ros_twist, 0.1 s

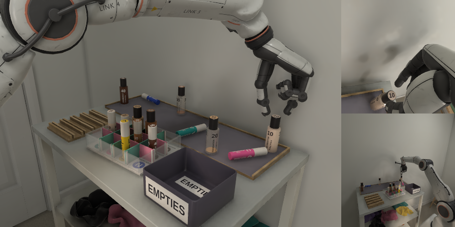R 824 -229 935, 1 -1 -100, 70 -71 1, 20, tips 21 37 177, 21 96 178, 9 61 105, -14 57 93, -30 56 84. Base. Camera 115 -455 1200, 71 60 -38, 65 -76 1

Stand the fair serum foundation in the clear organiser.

twist: {linear: {x: 0.004, y: 0.002, z: -0.062}, angular: {x: 0.00, y: 0.00, z: 0.00}}
gripper: {position: 0.013}
thumb: {thumb_x: 0.000, thumb_y: 0.046, thumb_z: 0.000}
index: {index_x: 0.001, index_y: -0.034, index_z: 0.000}
middle: {middle_x: 0.000, middle_y: 0.000, middle_z: 0.000}
ring: {ring_x: 0.000, ring_y: 0.000, ring_z: 0.000}
little: {little_x: 0.000, little_y: 0.000, little_z: 0.000}
cmd_vel: {linear: {x: 0.000, y: 0.000}, angular: {z: 0.00}}
